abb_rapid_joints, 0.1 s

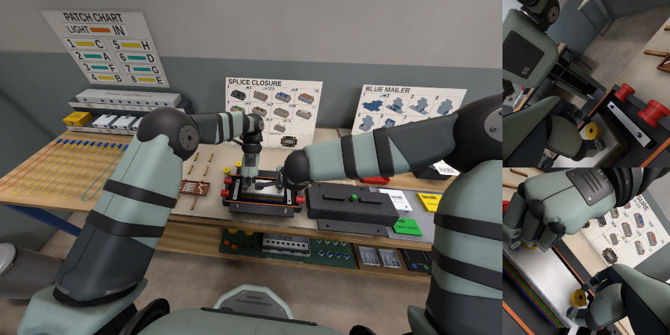R joints 132 11 53 119 55 12 11, 479 -55 98, 0 0 -100, 100 2 0, 19, tips 13 18 104, 13 61 106, 5 37 54, -9 35 49. L joints 120 -7 20 64 -10 -91 -148, 481 58 98, 0 -1 -100, 100 2 0, 18, tips 13 -19 105, 13 -62 106, 5 -38 54, -9 -35 48. Torso joints 673. Base. Head 6 49. Camera 133 8 583, 65 7 -75, 10 -99 0
T_ROB_R: MoveAbsJ [131.5,10.9,53.2,118.5,55.0,12.3,11.0], vmax, fine, tool0;
T_ROB_R: g_MoveTo 18.9;
T_ROB_R: Set_thumb [13.5,17.8,104.4];
T_ROB_R: Set_index [13.0,61.2,105.6];
T_ROB_R: Set_middle [5.4,37.4,54.0];
T_ROB_R: Set_ring [-8.6,35.3,48.6];
T_ROB_L: MoveAbsJ [120.1,-7.5,19.7,64.2,-10.0,-91.0,-148.1], vmax, fine, tool0;
T_ROB_L: g_MoveTo 18.2;
T_ROB_L: Set_thumb [12.9,-19.2,105.0];
T_ROB_L: Set_index [12.9,-62.3,105.5];
T_ROB_L: Set_middle [5.1,-37.8,54.2];
T_ROB_L: Set_ring [-8.9,-35.5,48.1];
Set_torso [672.7];
Set_base [0.0,0.0,0.0];
Set_head [5.9,48.8];

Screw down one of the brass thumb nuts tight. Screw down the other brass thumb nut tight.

T_ROB_R: MoveAbsJ [130.9,18.3,51.4,119.9,45.0,13.8,-9.7], vmax, fine, tool0;
T_ROB_R: g_MoveTo 20.1;
T_ROB_R: Set_thumb [12.7,15.9,104.4];
T_ROB_R: Set_index [13.0,62.5,105.6];
T_ROB_R: Set_middle [5.4,36.4,60.0];
T_ROB_R: Set_ring [-8.6,33.3,53.6];
T_ROB_L: MoveAbsJ [120.4,-1.4,25.0,68.1,-4.4,-85.2,-139.3], vmax, fine, tool0;
T_ROB_L: g_MoveTo 21.0;
T_ROB_L: Set_thumb [12.9,-16.2,104.0];
T_ROB_L: Set_index [12.9,-61.3,105.5];
T_ROB_L: Set_middle [5.1,-36.8,60.2];
T_ROB_L: Set_ring [-8.8,-33.5,54.2];
